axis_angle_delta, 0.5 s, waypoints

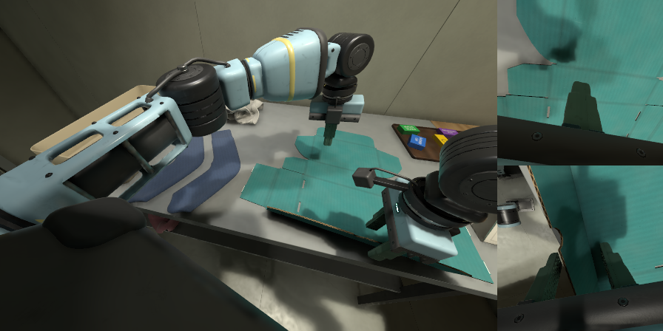R 443 -118 851, 0 1 -100, 99 13 0, 50. L 656 29 890, 2 -17 -99, 12 -98 17, 0. Base. Head 30 47. Camera 219 40 1186, 59 34 -73, 50 -87 0

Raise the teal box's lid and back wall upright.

right position: 0.0 -3.1 5.3; rotation: 0.99 0.11 0.00 2.1
left position: 2.8 5.1 -2.4; rotation: 0.84 -0.54 0.09 6.9; gripper: 0.0
base: 0.0 0.0 0.0
